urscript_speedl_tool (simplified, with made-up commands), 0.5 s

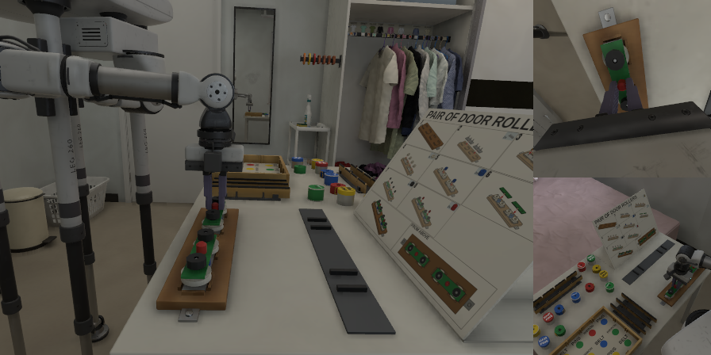R -98 218 615, 0 100 0, 100 0 3, 15. Base. Camera 274, 1 25 97, 100 -4 0

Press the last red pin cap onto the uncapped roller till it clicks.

speedl(in_tool([0.000, 0.000, -0.012, 0.00, 0.00, 0.00]), a=5)
rq_move(190)
set_base([0.000, 0.000, 0.000])
